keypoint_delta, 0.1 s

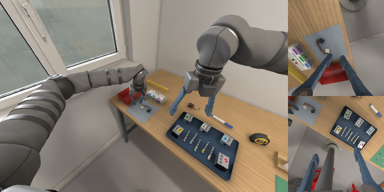R 177 320 271, 0 100 0, 100 0 -2, 124. L -47 520 527, -8 98 18, -94 -2 -33, 28. Camera 634, 0 66 75, 100 0 0

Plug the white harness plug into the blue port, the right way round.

R500500500500500500500500500 L526540528498499508495497514
